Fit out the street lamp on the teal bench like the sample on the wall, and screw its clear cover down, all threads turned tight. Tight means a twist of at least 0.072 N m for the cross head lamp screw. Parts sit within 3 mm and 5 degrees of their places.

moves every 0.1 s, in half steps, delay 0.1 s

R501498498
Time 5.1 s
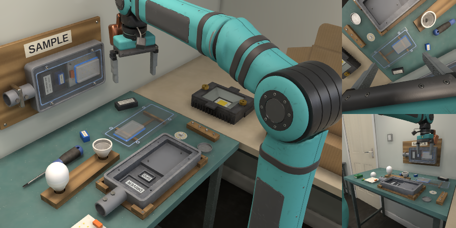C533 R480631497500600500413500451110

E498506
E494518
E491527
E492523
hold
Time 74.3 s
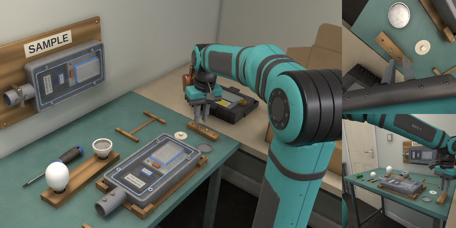C533 R534676509500600500406500465018

R501526498
R501520498
R501514498
R501508498
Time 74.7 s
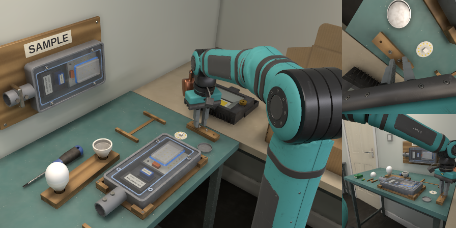C533 R534680509500600500406500465018

hold
hold
hold
hold
R499498497500500500482
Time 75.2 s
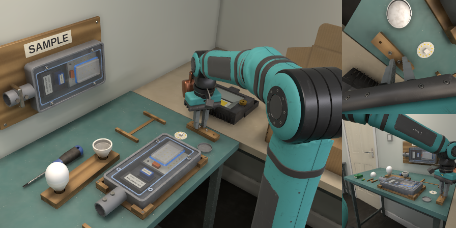C533 R534681509500600500406500465018

hold
hold
R501498498
R501492498
R501480498
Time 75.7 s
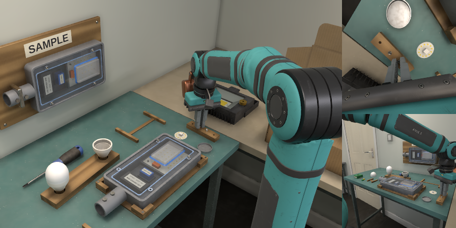C533 R534681509500600500406500465008

R499458497500498500500
R498434495500494500500
R488424487500480500500
R473434470500456500500
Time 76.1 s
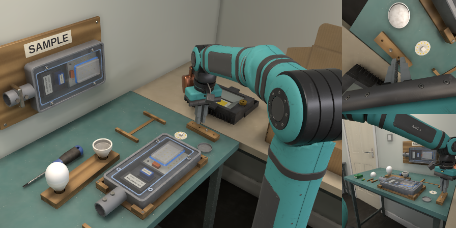C533 R533675509500600500407500464008

R453454451500426500500
R435474431500398500500
R424488418500378500500
R420494412500368500500
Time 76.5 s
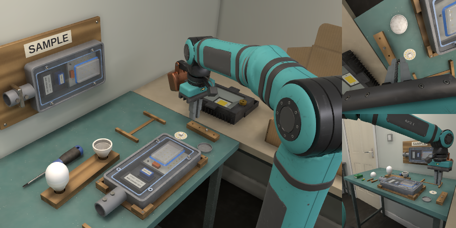C533 R525668499500600500435501424008

R416498411500364500500
R417498412498364501500
R418498412498364501500
R418500411498362500500
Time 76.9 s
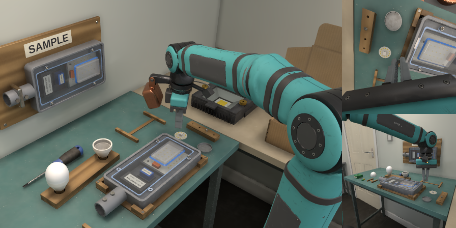C533 R511668486501600501504501400008

R419500411498362500500
R418498411498362502500
R418498414497362501500
R418498415499362502500
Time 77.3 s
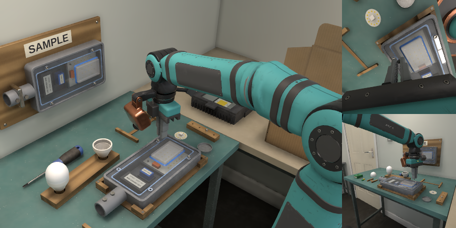C533 R500668474501600500564500423008

R420498413499362501500
R420498414498362501500
R420500415498362501500
R420500415498362500500
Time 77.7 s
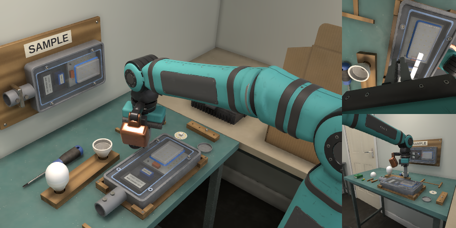C533 R487667461500600500599500488008

R424502420500370500500
R433504428500384502500
R448510443499412502500
R468520462499442502500
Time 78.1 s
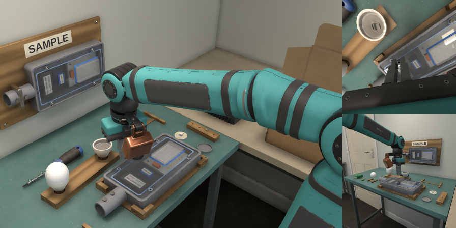C533 R476668449500600501584500554008

R484522478
R495516490500486500500
R498506496
hold
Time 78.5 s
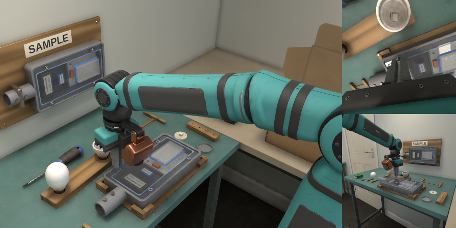C533 R473671445500600500572500569008

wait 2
R501500499
R501504499
R501508499
R501512499
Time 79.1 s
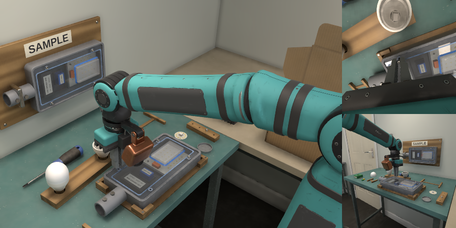C533 R472672445500600500572500569008

R501514499
R501512499
hold
hold
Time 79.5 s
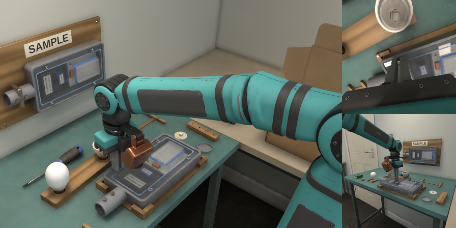C533 R472674445500600500572500569008

hold
R501500499499546501500
R501500499499590501500
R501500498499626502500
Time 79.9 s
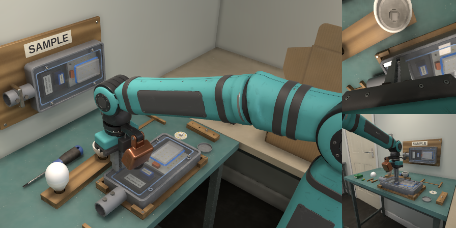C533 R473674445500600500575500566008

R501500498500640500500
R501500498500646500500
R500500498500648500500
R500500498500648502500
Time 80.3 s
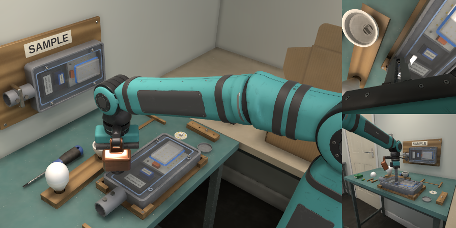C533 R473674445500600500600500491008

R500500498500648502500
R501500497501648502500
R501500497501648502500
R501500499501650501500
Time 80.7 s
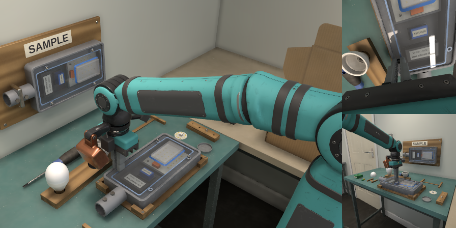C533 R473674445501600500570500429008

R501500498502650501500
R501500498500648500500
R500500498500648500500
R500500498500648500500
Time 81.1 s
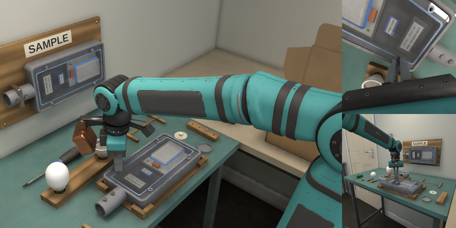C533 R473674445500600500496500400008

R500500498502648500500
R499500498503648501500
R499500498501648502500
R500500497501648501500
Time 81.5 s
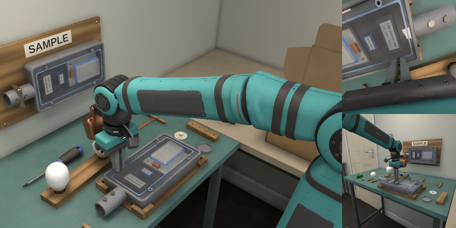C533 R473674445500600500419500441008

R499500497500648500500
R501500498500648500500
R500500498500648500500
R500500498500648500500
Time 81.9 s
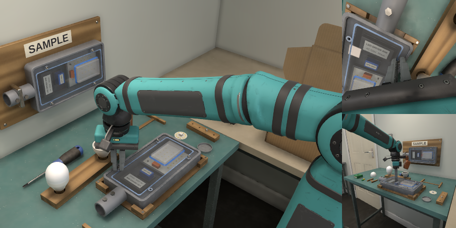C533 R473674445500600500400500508008

R499500498500648500500
R499500498500648500500
R499500498500648500500
R500500500500648500500
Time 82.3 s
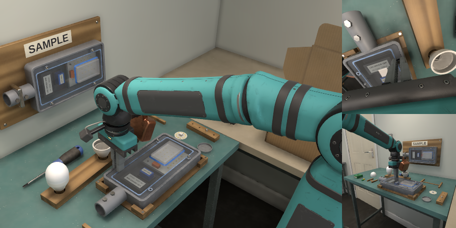C533 R473674445500600500437500578008

R500500500500648500500
R501500498500648500500
R500500498500620500500
R500500498500578502500
